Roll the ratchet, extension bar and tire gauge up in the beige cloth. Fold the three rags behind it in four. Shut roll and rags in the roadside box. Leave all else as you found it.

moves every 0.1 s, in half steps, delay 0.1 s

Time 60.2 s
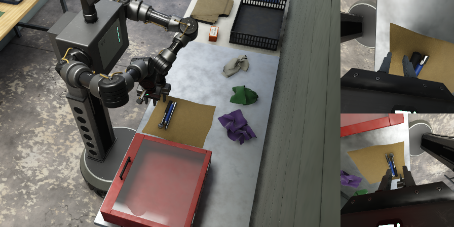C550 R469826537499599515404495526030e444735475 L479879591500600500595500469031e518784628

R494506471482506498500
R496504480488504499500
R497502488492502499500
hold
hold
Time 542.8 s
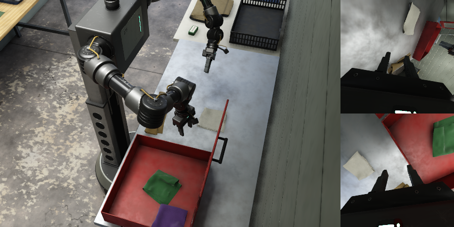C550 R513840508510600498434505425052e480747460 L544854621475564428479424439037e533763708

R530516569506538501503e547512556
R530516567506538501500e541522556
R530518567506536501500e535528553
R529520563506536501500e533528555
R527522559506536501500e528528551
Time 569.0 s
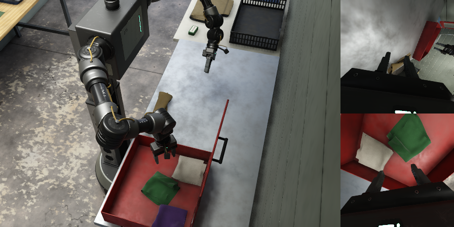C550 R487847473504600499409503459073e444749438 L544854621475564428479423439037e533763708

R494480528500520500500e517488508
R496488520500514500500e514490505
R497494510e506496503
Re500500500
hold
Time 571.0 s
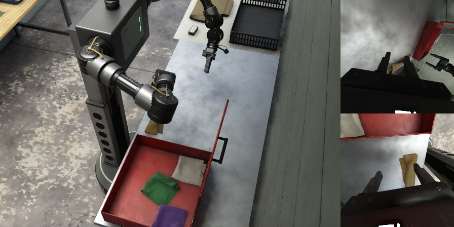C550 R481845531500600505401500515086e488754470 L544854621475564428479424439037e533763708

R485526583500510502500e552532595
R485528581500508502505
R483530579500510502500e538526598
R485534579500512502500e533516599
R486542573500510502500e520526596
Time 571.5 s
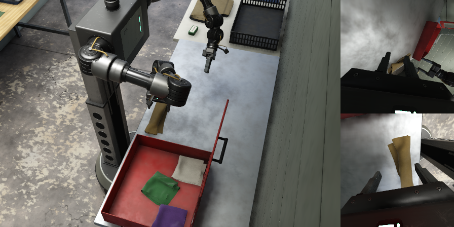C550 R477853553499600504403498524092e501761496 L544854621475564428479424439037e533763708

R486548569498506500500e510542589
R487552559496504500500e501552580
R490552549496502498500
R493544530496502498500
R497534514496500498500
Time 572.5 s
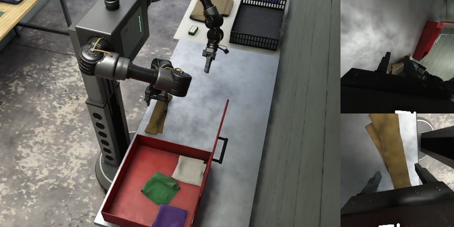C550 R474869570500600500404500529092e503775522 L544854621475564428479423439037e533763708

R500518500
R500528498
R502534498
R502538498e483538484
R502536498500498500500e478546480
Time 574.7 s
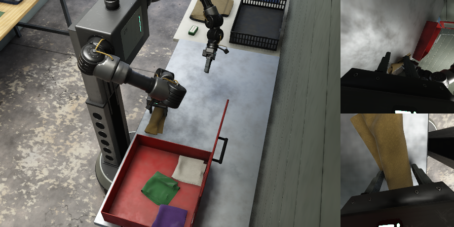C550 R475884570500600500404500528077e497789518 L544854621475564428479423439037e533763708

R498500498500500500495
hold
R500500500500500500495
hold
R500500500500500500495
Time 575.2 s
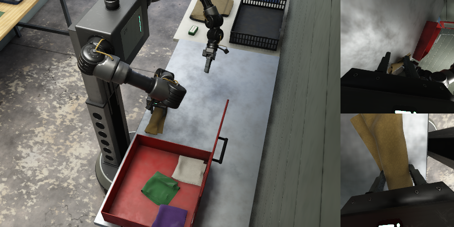C550 R475885569500600500404500528062e497789518 L544854621475564428479423439037e533763708

hold
R500500498500500500496
hold
hold
hold
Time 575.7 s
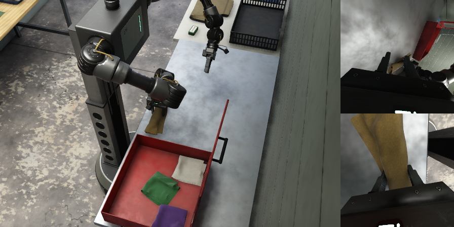C550 R475885569500600500404500528053e497789518 L544854621475564428479423439037e533763708

R500500500500500500495
hold
R500500500500500500496
hold
hold
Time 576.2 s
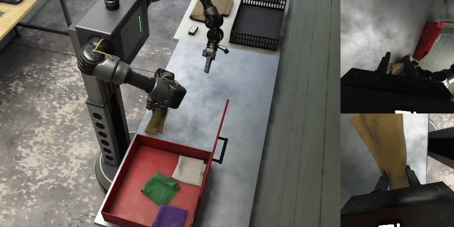C550 R475885569500600500404500528044e497789518 L544854621475564428479423439037e533763708

hold
R500498500500500500495
hold
R500500500500500500497
hold
hold
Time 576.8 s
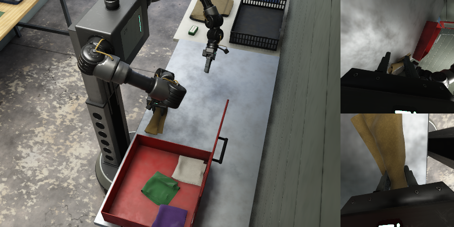C550 R475884569500600500404500528037e497789518 L544854621475564428479423439037e533763708

hold
R500500500500500500495
hold
R500500500500500500495
hold
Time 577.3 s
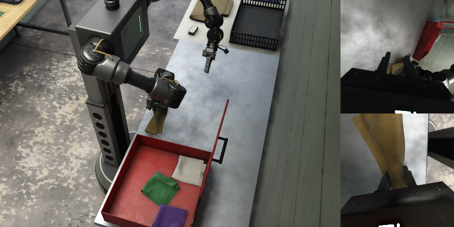C550 R475884569500600500404500528031e497789518 L544854621475564428479423439037e533763708

hold
hold
R500502498500502500495
hold
R500500498500500500505
hold
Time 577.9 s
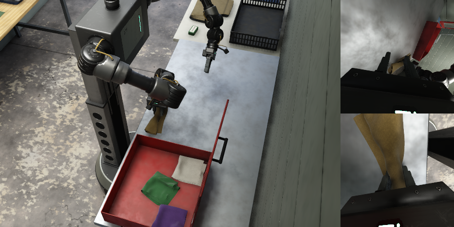C550 R475884569500600500404500528030e497789518 L544854621475564428479423439037e533763708

hold
hold
hold
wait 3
R500502498
hold
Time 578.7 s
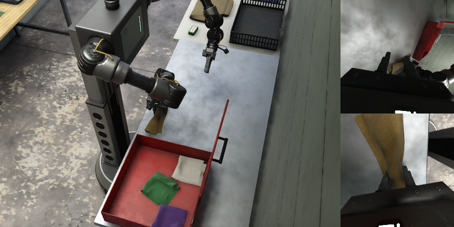C550 R475884569500600500404500528030e497789518 L544854621475564428479423439037e533763708

hold
hold
R500502498500502500500
hold
hold
hold
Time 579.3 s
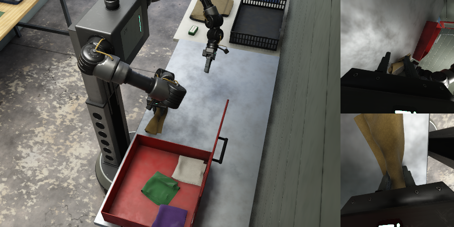C550 R475884569500600500404500528030e497789518 L544854621475564428479423439037e533763708

hold
R500496500
R500490498
R500482500500500500505
R502478500500500500505
R504476500500500500505
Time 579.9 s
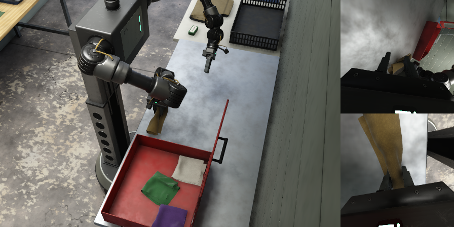C550 R475882569500600500404500528026e497788518 L544854621475564428479423439037e533763708

R506476497500500500505
R506476497500500500505
R508478495500500500505
R508476495500500500505
R508472495
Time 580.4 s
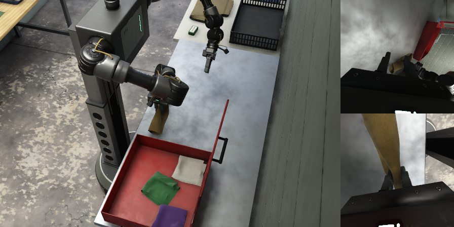C550 R477876568500600500404500528020e499784517 L544854621475564428479423439037e533763708

R508472497
R506478497
R506484497
R504488496
hold
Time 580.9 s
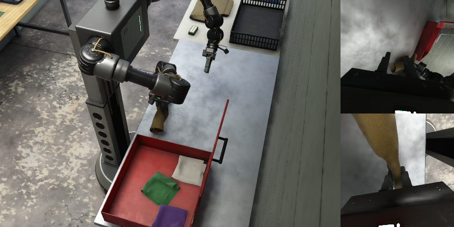C550 R479871567500600499404500529020e501779516 L544854621475564428479423439037e533763708

R500494500
hold
hold
hold
hold
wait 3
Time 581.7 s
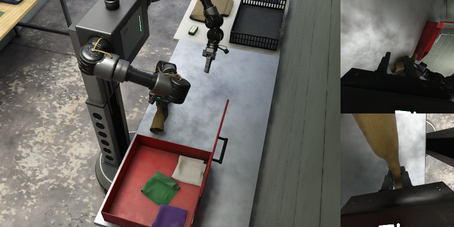C550 R479871567500600499404500529020e501778516 L544854621475564428479423439037e533763708

hold
R498494500
R498490500
R496484502
R496480502
R496478502e508482505
R496480502e508482505
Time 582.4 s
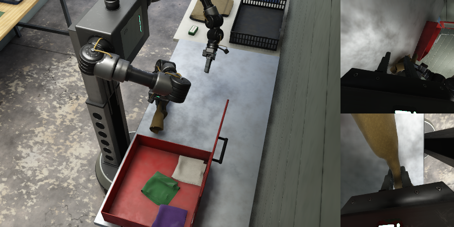C550 R479868567500600500404500529020e502777516 L544854621475564428479423439037e533763708

R496480502e506484505
R496480502e506484505
R496480502e507480507
R496482502e509476509
R498486502e509474509
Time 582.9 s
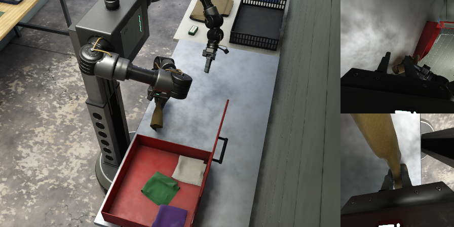C550 R478864567500600499404500529020e504773518 L544855621475564428479423439037e533763708

R498490500e507476509
R498494500502500500500e504482504
hold
hold
hold
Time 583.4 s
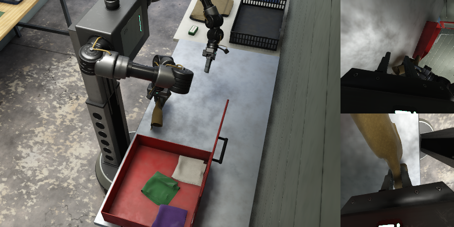C550 R478862568500600500404500529020e505768519 L544854621475564427479423439037e533763708

hold
hold
hold
hold
hold
R500482500
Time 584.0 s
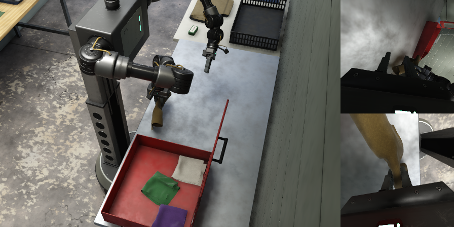C550 R478862568500600500404500529020e505768519 L544854621475564428479423439037e533763708

R500466500502500498500
R500452498504500498500
R501444494504502498500
R501440490504502498500
R499440488504502498500
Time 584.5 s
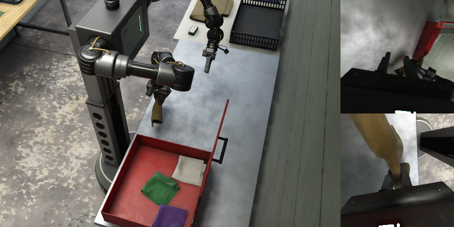C550 R478853567501600502404500529020e506761518 L544854621475564427479423439037e533763708

R501440484504502498500e506434480
R504440480504502498500e504416482
R504446472e498426472
R505452466502502500500e492444455
R508456459e487454443 Le502498498
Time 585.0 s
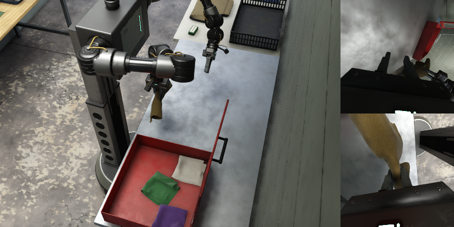C550 R478839562502600505405501531020e507744513 L544854621475564427479423439037e533763708

R508460455502502500500e483460438
R509466449e480462430
R507476446502502500500e474474427
R507482444e470482425
R505490444502502500500e466490427
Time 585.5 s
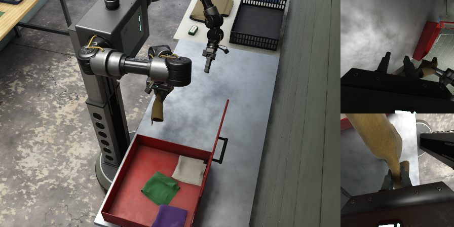C550 R480830550502600506405500532020e502734496 L544854621475564427479423439037e533763707

R505492442e463492422
R503494440502502500500e458496426
R501496440
R501496442500502500500
R499496442500502500500
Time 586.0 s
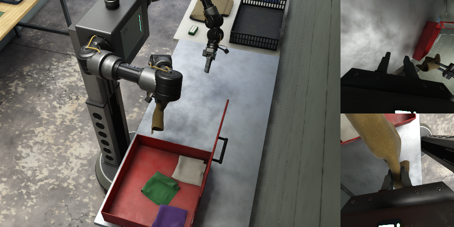C550 R482828534502600507406500534020e492733476 L544854621476564427479423439037e533762707

R499496440500504498500
R499496442
R497496442500502500500
R497496442
R495496441500502500500
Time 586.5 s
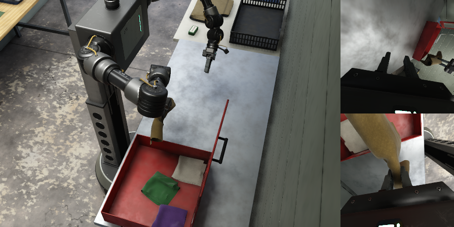C550 R481828519502600507407500536020e478734459 L544854621475564428479423439037e533762707

R493496441
R491496441
R489496443500502500500e433496460
R487496445
R487496445500502500500
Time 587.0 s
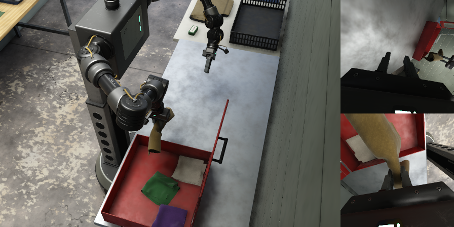C550 R479828503502600507407499537020e460734446 L544854621475564428479423439037e533763707

R485498444
R483498442500502498500
R481498440
R481498442500502500500
R483500444
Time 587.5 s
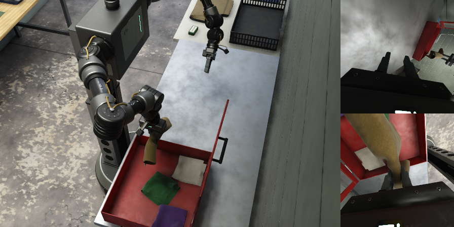C550 R475828488503600507408500538020e441735438 L544854621475564428479423439037e533763707

R485500446
R483500446
R481502444500502500500
R481502444
R483502444
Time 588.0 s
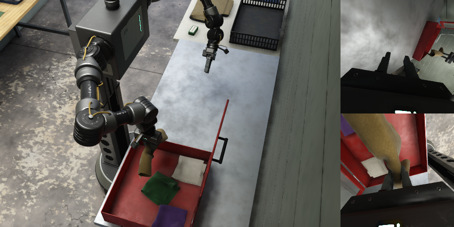C550 R470830473502600507408499539020e424738434 L544854621475564428479423439037e533763707

R483502444
R483506446500502500500
R482514450
R485528461500502500500
R490542473
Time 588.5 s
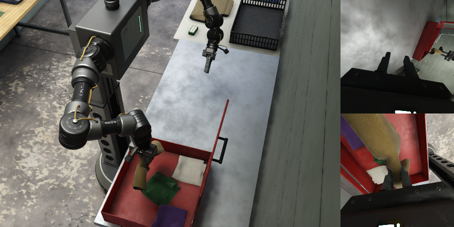C550 R466832458502600507408499540020e412741433 L544854621475564428479423439037e533763707

R493548483
R497544492500500502500
R498534498
R498524502e510502499
hold
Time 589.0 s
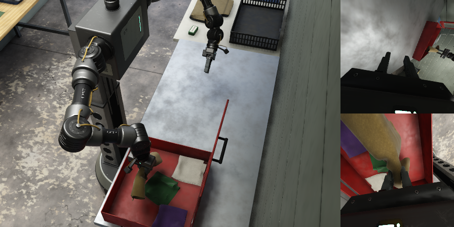C550 R464844454500600507409498541020e413745433 L544854621475564428479424439037e533763707

hold
R498496502
hold
hold
hold
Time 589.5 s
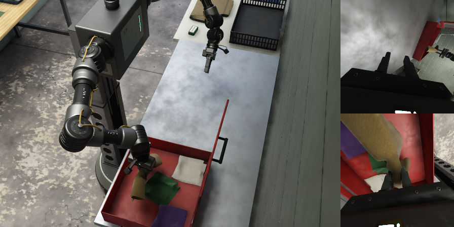C550 R463846454501600507409498541020e413745433 L544854621475564428479424439037e533763707

R502494502
R502494504
hold
hold
hold
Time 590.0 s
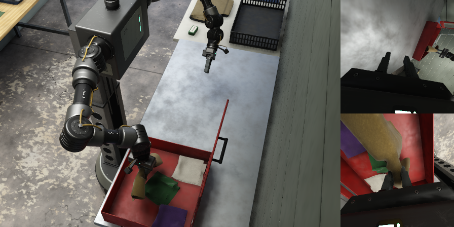C550 R464846454501600507409498541020e414745433 L544854621475564428479424439037e533763707

hold
hold
hold
hold
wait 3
R498504500
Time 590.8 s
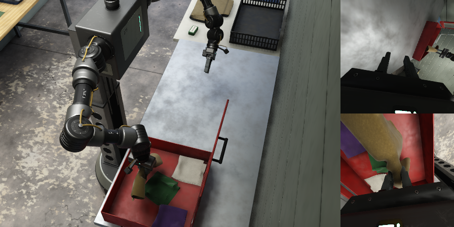C550 R464846454501600507409498541020e414745433 L544854621475564428479424439037e533763707

R498516500502500500500
R498526500
R500532500e508520503
R498536500500500502500e508524501
R498536502
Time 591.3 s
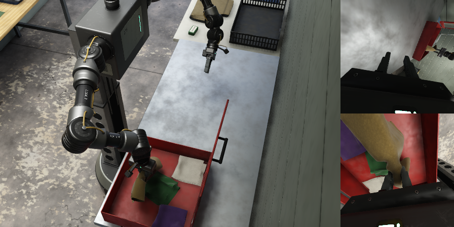C550 R463852454500600507409497541020e415748433 L544854621475564428479424439037e533763707

R496530502502500502500
R494526501502500502500
R492522503502500502500
R490520505500500502500
R488516505500500504500
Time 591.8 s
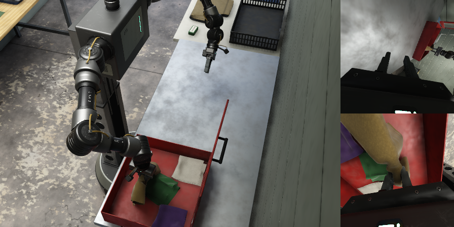C550 R462861454497600508409494541020e419752434 L544854621475564428479424439037e533763708

R486516505
R485516507502500502500
R483516507502500504500
R483516507
R483516507500498504500
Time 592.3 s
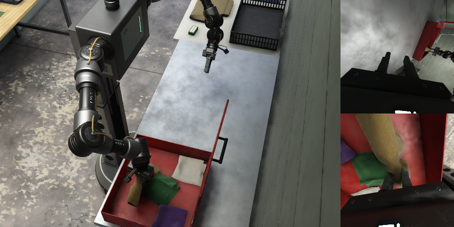C550 R458866456494599508409491541020e420755434 L544854621475564428479424439037e533763708

R483516507500498504500
R486516505500500504500
R488514505
R488514505498500504500e498514502
R488512505
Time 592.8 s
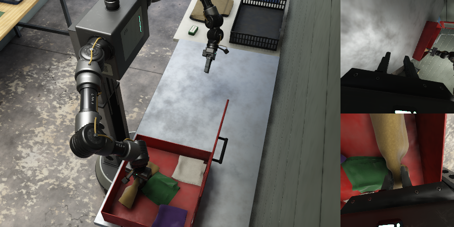C550 R455871457491599508409489540020e421758434 L544854621475564428479424439037e533763708

R486514505498500504500
R486514505498500504500
R486512505
R488512505498500504500
R488512505
